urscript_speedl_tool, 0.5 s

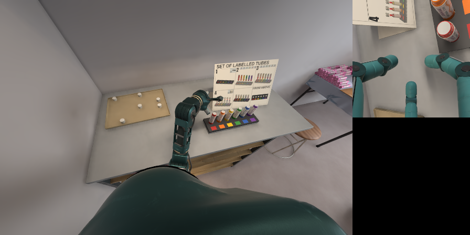R 150 486 449, 36 78 51, -45 63 -64, 46, tips 0 -31 153, 27 16 152, -27 16 152. Base. Head -18 53. Camera 641, 0 80 59, 100 0 0

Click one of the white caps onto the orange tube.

speedl(in_tool([-0.191, 0.125, -0.062, -0.11, -0.22, -0.31]), a=5)
rq_move(175)
set_thumb([0.000, 0.000, 0.000])
set_index([0.000, 0.000, 0.000])
set_middle([0.000, 0.000, 0.000])
set_base([0.000, 0.000, 0.000])
set_head([0.00, 0.00])
